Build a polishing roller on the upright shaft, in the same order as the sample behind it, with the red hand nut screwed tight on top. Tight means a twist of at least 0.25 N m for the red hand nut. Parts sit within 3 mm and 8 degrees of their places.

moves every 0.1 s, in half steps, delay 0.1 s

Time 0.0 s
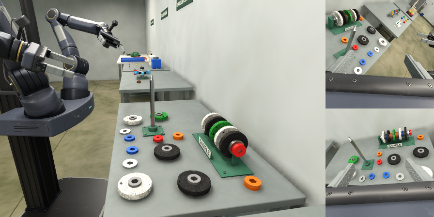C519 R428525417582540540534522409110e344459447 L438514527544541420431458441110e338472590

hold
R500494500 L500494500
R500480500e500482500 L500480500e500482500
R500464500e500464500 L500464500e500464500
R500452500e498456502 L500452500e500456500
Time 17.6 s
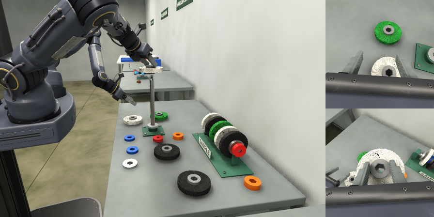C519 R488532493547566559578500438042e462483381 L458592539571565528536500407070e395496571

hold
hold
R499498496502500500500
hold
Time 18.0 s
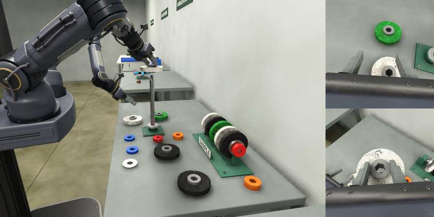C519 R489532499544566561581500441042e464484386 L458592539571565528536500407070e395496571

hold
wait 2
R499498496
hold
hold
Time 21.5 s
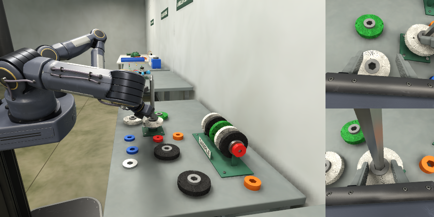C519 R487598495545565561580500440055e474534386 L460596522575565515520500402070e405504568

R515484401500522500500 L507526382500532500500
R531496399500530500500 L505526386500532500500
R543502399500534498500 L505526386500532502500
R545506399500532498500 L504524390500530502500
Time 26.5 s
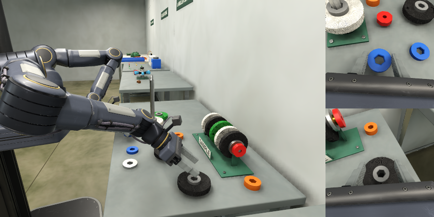C519 R528601390577563490487500401062e442530337 L462611475575566491489500401049e431528543

L498386500
L496388499
R498498502 L496384499
L498386500
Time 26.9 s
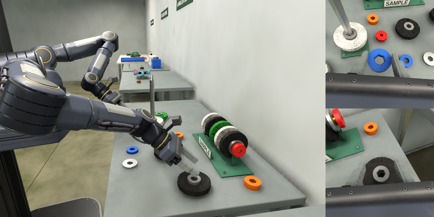C519 R528601390577563490487500401062e442530337 L462587475575566491489500401049e427506545

L498386500
L496386499
L498388502
L503388504
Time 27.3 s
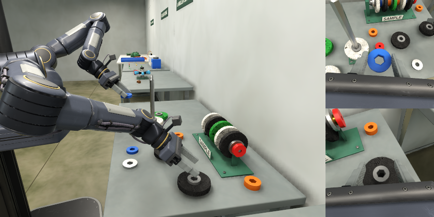C519 R528601390577563490487500401062e442531338 L461560475575566491489500401049e415483546

L518396516
L534402531e412444513
L556432550e439478522
L575466562e473504525
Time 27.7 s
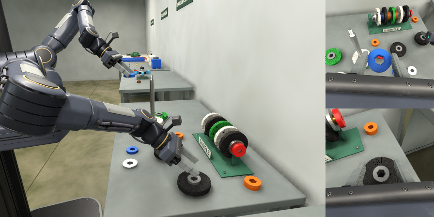C519 R528601390577563490487500401062e442531338 L467538479575566491489500401049e396465547

L586492570e497522526
L582508569e513532526
L565512557e517530520
L547510542e514524514
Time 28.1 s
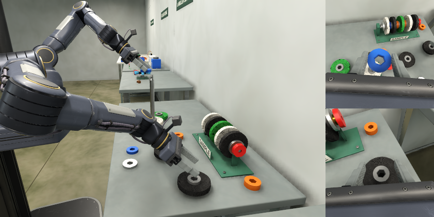C519 R528601390577563490487500401062e442531338 L483537491575566491489500401049e393469553

L523506523
R498498500 L505502509
hold
hold
hold
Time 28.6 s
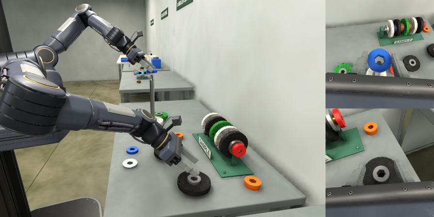C519 R528601390577563490487500401062e442531337 L490539497575566491489500401049e395472555

L498516500
L496534499
L496544499
L498544502
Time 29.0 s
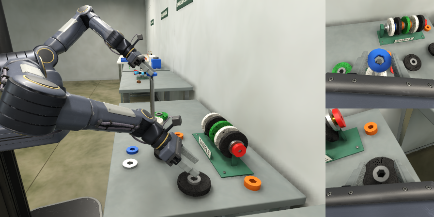C519 R528601390577563490487500401062e442531337 L490543497575566491489500401049e397474555

L496550501
L496558499
L498578502e538564519
L498586502e540576521
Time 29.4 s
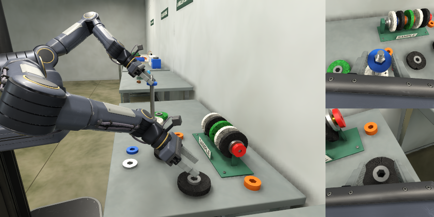C519 R528601390577563490487500401062e442531337 L490556497575566491489500401049e402481558

L498592502e538584519
L498590502e532586514
L498592502
R498500500500498500500 L498592500
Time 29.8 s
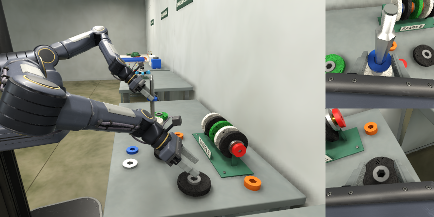C519 R528601390577563490487500401062e442531338 L490576497575566491489500401049e410498562

R498518502500492500500 L498588502
R498538502500488500500 L498582502
R498544502500490500500 L498564500
R498536500 L498540500
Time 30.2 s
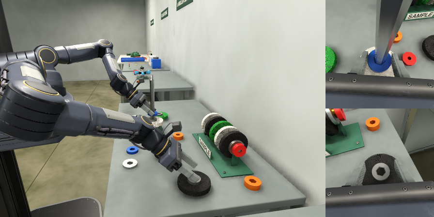C519 R528607390577563495493500400062e441533337 L490595497575566491489500401049e414517563

R498520500 L498518500
hold
hold
R498498502500500500460 L498500502500500500521
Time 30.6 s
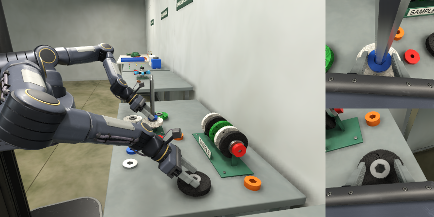C519 R528611390577563496494500400062e440537337 L490598497575565491489500401049e415522563

R498498502500500500460
R498496502500500500460
R498496502500500500460
R498496500500500500460
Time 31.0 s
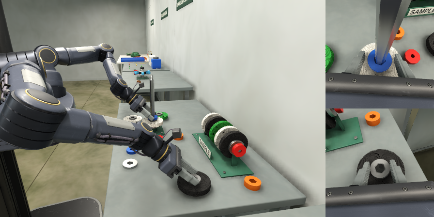C519 R528611390577563496494500400042e440537337 L490599497575565491489500401070e415522563

R498498500500500500490
R498494502500500500490 L494496501
R497470506500500500490 L475486505
R494442513500498500500 L457474517500498500492
R486424532500492500500e504448499 L453472548500492500500
